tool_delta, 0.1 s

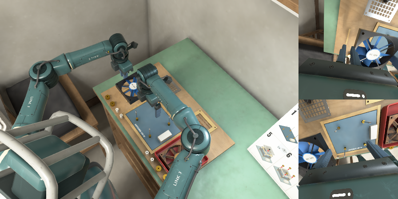R -25 915 560, 1 100 -2, 56 -2 -83, 108. L -143 915 723, 0 100 3, 58 2 -82, 14. Base. Camera 1854, -2 84 54, 100 3 0

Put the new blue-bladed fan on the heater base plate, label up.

R500557496502499500502 L500570495498500501502 B500500500
